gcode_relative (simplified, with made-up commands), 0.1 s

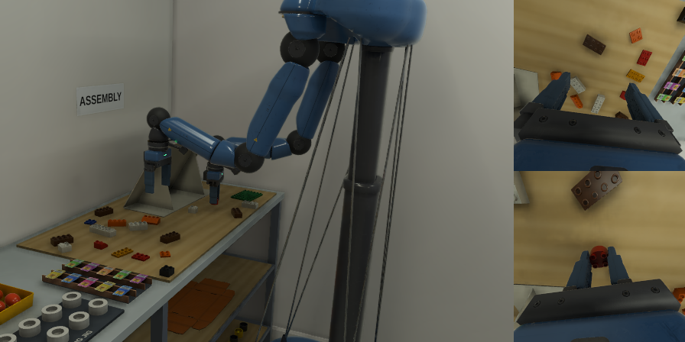R 471 -110 63, 0 -1 -100, -19 98 -1, 30. L 518 257 205, 0 0 -100, 0 100 0, 94. Base. Camera -311 1696 690, 31 -92 -25, -94 -33 6

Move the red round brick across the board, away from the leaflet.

T1 G91 G1 X-13.8 Y18.4 Z-2.2 A-0.1 B-0.1 C0.2 S0.2
